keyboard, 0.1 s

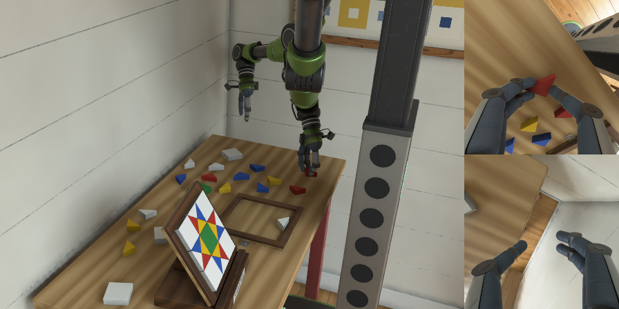R 74 754 1869, 0 100 0, -14 0 99, 45, tips 0 -32 146, 12 31 147, -12 31 147. L 279 801 1508, 0 100 0, 31 0 -95, 21, tips 0 20 145, 12 -19 146, -12 -18 146. Base. Camera 846, 1 45 89, 100 -3 0

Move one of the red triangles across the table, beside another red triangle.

L> a1 f6 x15
